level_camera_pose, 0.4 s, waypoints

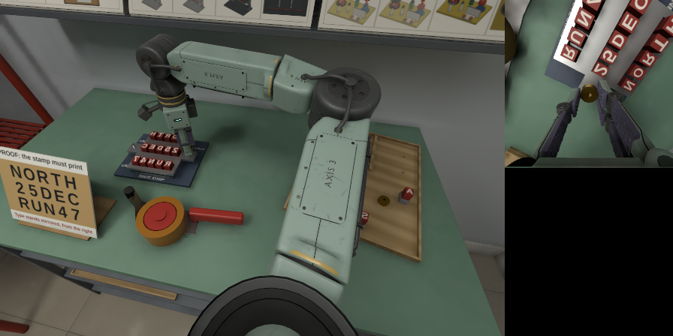R -184 456 473, 0 100 0, -29 0 96, 26. Base. Head 12 49. Camera 1335, 0 76 65, 100 0 0
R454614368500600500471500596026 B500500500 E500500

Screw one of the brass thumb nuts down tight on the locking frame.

R454616368500600500471500596022
